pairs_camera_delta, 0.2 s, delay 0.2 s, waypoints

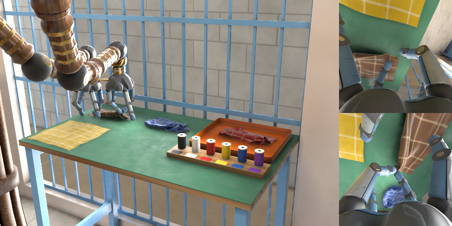R -222 -11 1812, 2 94 33, 87 -18 46, 0, tips 0 -10 175, 116 0 177, -1 9 174, -126 0 173. L -397 -6 1909, -3 97 25, -87 9 -48, 39, tips 0 29 179, 146 0 157, 0 -29 179, -146 0 157. Base. Camera 618, -2 -94 -33

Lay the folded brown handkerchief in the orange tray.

R: position x=+0 y=+0 z=+0 rotation rx=+0.0 ry=-0.2 rz=-0.1 thumb thumb_x=+0 thumb_y=+17 thumb_z=-11 index index_x=+0 index_y=+0 index_z=-1 middle middle_x=+1 middle_y=-24 middle_z=-19 ring ring_x=-4 ring_y=+0 ring_z=-3 | L: position x=+4 y=-3 z=+7 rotation rx=+0.9 ry=+0.1 rz=-0.4 grip=+1 thumb thumb_x=+0 thumb_y=+0 thumb_z=+0 index index_x=+0 index_y=+0 index_z=+0 middle middle_x=+0 middle_y=-1 middle_z=+0 ring ring_x=+0 ring_y=+0 ring_z=+0 | base forward=+0 left=+0 turn_left=+0.0
